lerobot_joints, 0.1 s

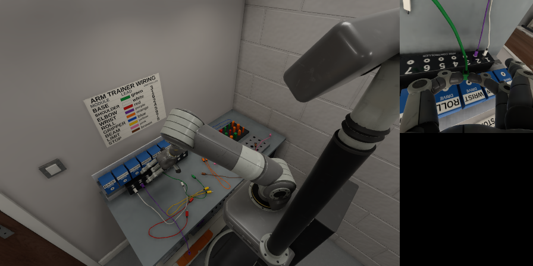R joints -48 50 -43 120 -51 -50 18, 620 186 189, 43 35 -83, -12 93 34, 6, tips 0 -18 156, 30 93 177, 0 12 160, -30 93 176. Torso joints 965. Base. Camera -52 457 1084, 55 -50 -67, -68 -73 -2
{"j1.pos": -48.2, "j2.pos": 50.1, "j3.pos": -42.7, "j4.pos": 120.1, "j5.pos": -51.2, "j6.pos": -49.8, "j7.pos": 18.4, "grip.pos": 4, "thumb_x.pos": 0.0, "thumb_y.pos": -17.9, "thumb_z.pos": 156.2, "index_x.pos": 30.3, "index_y.pos": 93.5, "index_z.pos": 176.5, "middle_x.pos": 0.0, "middle_y.pos": 11.9, "middle_z.pos": 159.6, "ring_x.pos": -30.3, "ring_y.pos": 93.5, "ring_z.pos": 176.4, "t1.pos": 965.0, "forward.pos": 0.0, "left.pos": 0.0, "turn_left.pos": 0.0}

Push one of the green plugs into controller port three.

{"j1.pos": -48.6, "j2.pos": 55.1, "j3.pos": -38.9, "j4.pos": 118.1, "j5.pos": -40.0, "j6.pos": -49.7, "j7.pos": 15.4, "grip.pos": 0, "thumb_x.pos": 0.0, "thumb_y.pos": -1.9, "thumb_z.pos": 145.2, "index_x.pos": 30.3, "index_y.pos": 94.1, "index_z.pos": 176.1, "middle_x.pos": 0.0, "middle_y.pos": -13.1, "middle_z.pos": 142.6, "ring_x.pos": -30.3, "ring_y.pos": 93.8, "ring_z.pos": 176.2, "t1.pos": 964.8, "forward.pos": 0.0, "left.pos": 0.0, "turn_left.pos": 0.0}
